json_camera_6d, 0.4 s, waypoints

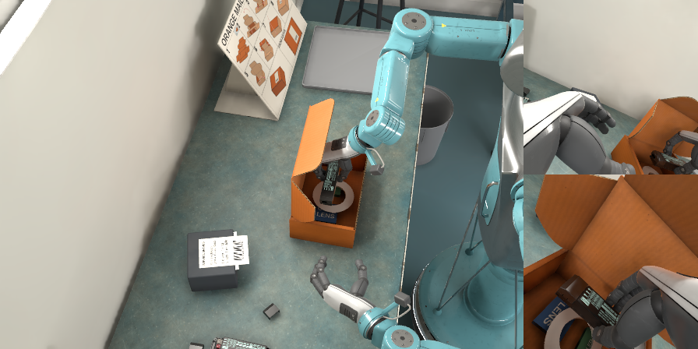R 169 5 1485, 5 59 81, -97 -16 18, 24, tips 15 26 125, 21 66 125, 4 66 126. L 167 188 1282, 8 -63 77, 100 3 -8, 58, tips 15 -10 124, 22 -84 126, 5 -84 125. Base. Camera 2114, -5 -59 -80
{"right": {"position": [0.169, 0.005, 1.485], "rotation": [-0.234, 0.791, -0.566, -0.971, -0.160, 0.177], "gripper": 0.024, "thumb": [0.015, 0.026, 0.125], "index": [0.021, 0.066, 0.125], "middle": [0.004, 0.066, 0.126]}, "left": {"position": [0.167, 0.188, 1.282], "rotation": [-0.025, -0.778, -0.628, 0.996, 0.031, -0.079], "gripper": 0.058, "thumb": [0.015, -0.010, 0.124], "index": [0.022, -0.084, 0.126], "middle": [0.005, -0.084, 0.125]}, "base": [0.000, 0.000, 0.000]}

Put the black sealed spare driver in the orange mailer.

{"right": {"position": [0.171, 0.040, 1.533], "rotation": [-0.234, 0.790, -0.566, -0.971, -0.160, 0.178], "gripper": 0.009, "thumb": [0.016, 0.047, 0.118], "index": [0.020, 0.052, 0.121], "middle": [0.004, 0.058, 0.123]}, "left": {"position": [0.166, 0.188, 1.282], "rotation": [-0.026, -0.778, -0.628, 0.996, 0.031, -0.079], "gripper": 0.058, "thumb": [0.015, -0.010, 0.124], "index": [0.022, -0.084, 0.126], "middle": [0.005, -0.083, 0.125]}, "base": [0.000, 0.000, 0.000]}
